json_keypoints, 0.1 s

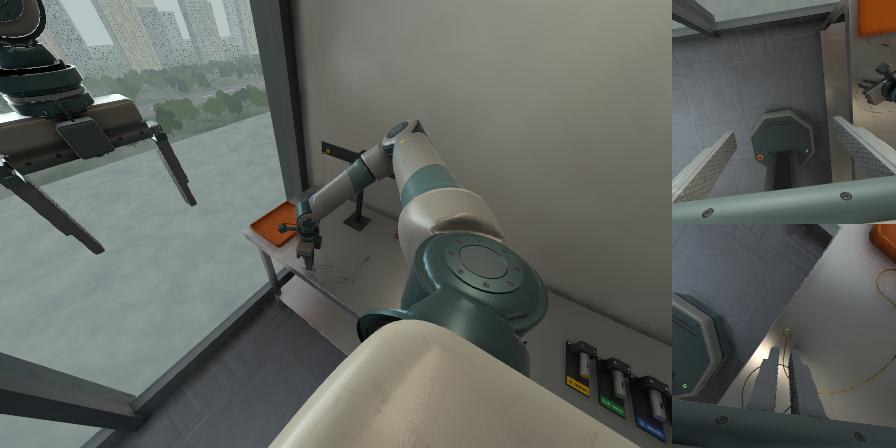R 502 -419 30, 4 2 -100, 45 -89 0, 14. L 515 -94 497, 0 0 -100, 0 -100 0, 128. Camera 107 -68 741, 44 -58 -69, -79 -61 0
{"right": {"points": [497.0, -421.4, 149.9, 494.2, -403.6, 30.1, 509.3, -433.5, 30.0]}, "left": {"points": [515.2, -94.3, 616.8, 515.2, -168.2, 496.7, 514.9, -20.2, 496.8]}}

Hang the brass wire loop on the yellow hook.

{"right": {"points": [502.1, -419.5, 137.7, 494.4, -404.0, 17.8, 509.6, -433.9, 17.6]}, "left": {"points": [514.8, -94.4, 616.9, 514.9, -168.5, 496.9, 514.6, -20.5, 496.9]}}
